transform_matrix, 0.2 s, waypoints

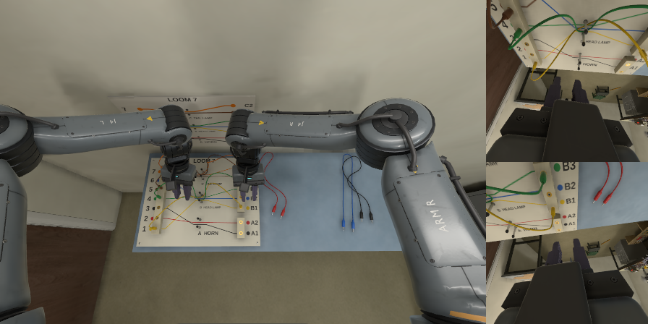R 357 -18 181, -49 -4 -87, 7 -100 0, 26. L 362 205 182, -49 7 -87, -16 -99 0, 26. Base. Head 0 69. Camera 216 0 860, 36 0 -93, 0 -100 0
right matrix: 0.866 0.070 -0.494 0.357 0.061 -0.998 -0.035 -0.018 -0.496 0.000 -0.868 0.181; gripper: 0.026
left matrix: 0.855 -0.157 -0.494 0.362 -0.138 -0.988 0.075 0.205 -0.500 0.004 -0.866 0.182; gripper: 0.026
base: 0.000 0.000 0.000
head: 0.000 1.200

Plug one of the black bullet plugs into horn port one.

right matrix: 0.866 0.070 -0.495 0.356 0.061 -0.998 -0.035 -0.019 -0.496 0.000 -0.868 0.181
left matrix: 0.855 -0.157 -0.494 0.362 -0.138 -0.988 0.075 0.204 -0.500 0.004 -0.866 0.181
base: -0.001 -0.058 0.000
head: 0.002 1.200
